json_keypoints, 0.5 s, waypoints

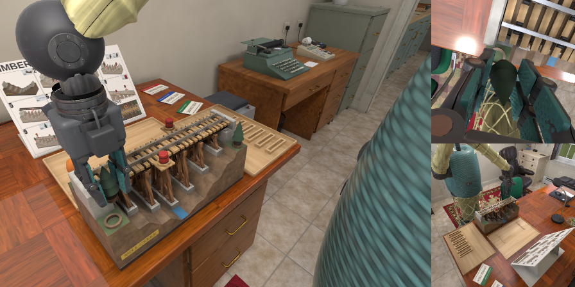R 454 294 217, 0 -1 -100, 18 -98 1, 31. Base. Camera 111 330 525, 64 -50 -58, -59 -81 4
{"arm": {"points": [453.9, 294.7, 337.1, 449.5, 318.7, 216.9, 458.5, 268.7, 217.4]}, "base": [0.0, 0.0, 0.000]}

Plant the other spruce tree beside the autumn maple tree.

{"arm": {"points": [448.4, 303.2, 296.7, 444.5, 325.3, 176.7, 452.6, 280.8, 176.8]}, "base": [0.1, 0.1, 0.000]}
